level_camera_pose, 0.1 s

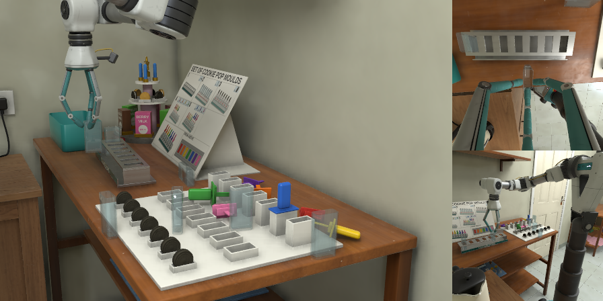R -369 276 1379, 0 100 0, -13 0 -99, 17, tips 0 -17 199, 14 9 200, -9 5 197. Base. Camera 419, 0 25 97, 100 0 0
R408569595500600500487500401017t500500500i500500500m500500500 B500500500

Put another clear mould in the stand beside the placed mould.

R408569597499600499487499401001t500510497i491489496m501499500
